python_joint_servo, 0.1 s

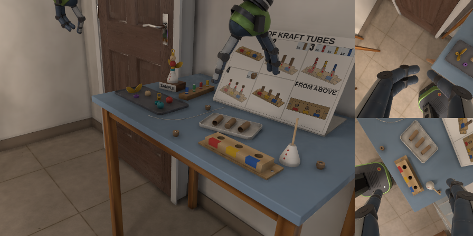R joints -25 34 56 23 -115 34, 561 58 1016, 11 9 -99, 99 -10 10, 126, tips 0 -75 146, 12 74 147, -12 74 147. L joints 79 19 83 36 -107 60, 250 730 1050, 9 28 -96, 71 -69 -13, 16, tips 0 36 145, 12 2 139, -12 2 139. Torso joints 838. Base. Camera 139 -495 1185, 38 84 -39, 91 -41 2
right.servo_j([-0.443, 0.585, 0.971, 0.407, -2.013, 0.588])
right.gripper.move(0.126)
right.move_thumb(0.000, -0.075, 0.146)
right.move_index(0.012, 0.074, 0.147)
right.move_middle(-0.012, 0.074, 0.147)
left.servo_j([1.378, 0.337, 1.447, 0.630, -1.868, 1.043])
left.gripper.move(0.016)
left.move_thumb(0.000, 0.036, 0.145)
left.move_index(0.012, 0.002, 0.139)
left.move_middle(-0.012, 0.002, 0.139)
torso.move(0.838)
base.move(0.000, 0.000, 0.000)

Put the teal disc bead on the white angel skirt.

right.servo_j([-0.443, 0.584, 0.972, 0.407, -2.014, 0.588])
left.servo_j([1.378, 0.298, 1.492, 0.664, -1.846, 1.026])
left.gripper.move(0.017)
left.move_thumb(0.000, 0.036, 0.146)
